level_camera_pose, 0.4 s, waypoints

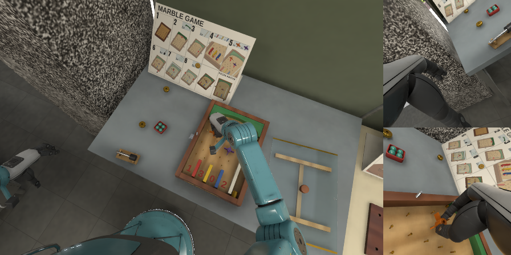R 100 738 303, 0 100 0, -34 0 94, 3, tips 15 33 124, 16 57 126, 6 45 63. L -478 681 146, 0 100 0, -23 0 -97, 96, tips 15 12 123, 21 -106 124, 4 -106 125. Base. Camera 808, 1 92 40, 100 -1 0
R525685326500600500466500594003t500500500i500500500m500500500 L381670286500600500477500403096t500500500i500500500m500500500 B500500500

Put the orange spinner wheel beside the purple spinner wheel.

R525685326500600500466500594000t502512496i502488496m500501500
